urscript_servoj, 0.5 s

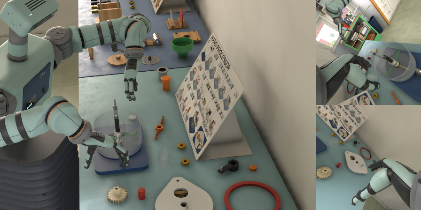R joints 99 99 -66 102 128 -76 25, 541 -348 231, 0 0 -100, 91 42 0, 81, tips 13 -10 103, 18 89 104, 3 89 105. L joints 94 59 -48 113 123 -85 19, 472 48 199, 12 2 -99, -16 99 0, 46, tips 13 -10 105, 20 -68 106, 6 -68 105. Torso joints 154. Base. Camera 1019 -1280 1082, -28 79 -55, 95 31 -4
servoj([1.7336, 1.7310, -1.1603, 1.7774, 2.2303, -1.3307, 0.4449]) # right
rq_move(0) # right
set_thumb([0.013, -0.010, 0.103]) # right
set_index([0.018, 0.089, 0.104]) # right
set_middle([0.003, 0.089, 0.105]) # right
servoj([1.6384, 1.0273, -0.8432, 1.9787, 2.1447, -1.4777, 0.3283]) # left
rq_move(110) # left
set_thumb([0.013, -0.010, 0.105]) # left
set_index([0.020, -0.068, 0.106]) # left
set_middle([0.006, -0.068, 0.105]) # left
set_torso([0.154])
set_base([0.000, 0.000, 0.0000])

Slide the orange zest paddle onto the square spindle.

servoj([1.7340, 1.7297, -1.1604, 1.7765, 2.2296, -1.3318, 0.4457]) # right
servoj([1.5884, 1.1981, -0.9791, 2.0660, 1.7977, -1.4004, 0.9440]) # left
rq_move(109) # left
set_middle([0.006, -0.069, 0.105]) # left
set_base([0.000, 0.000, -0.0001])
